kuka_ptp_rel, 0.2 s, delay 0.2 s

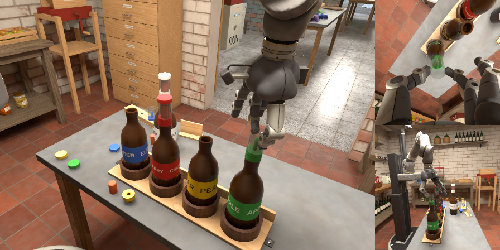R joints 35 52 -31 76 12 72 -135, 469 -521 304, 5 3 -100, 73 68 6, 30, tips 0 -27 174, 30 95 176, 0 26 177, -30 94 176. Torso joints 876. Camera -15 -685 612, 68 51 -52, 61 -79 3

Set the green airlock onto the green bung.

PTP_REL {A1 -0.06, A2 0.03, A3 0.17, A4 0.51, A5 0.35, A6 -0.77, A7 0.13}
GRIP(14.0)
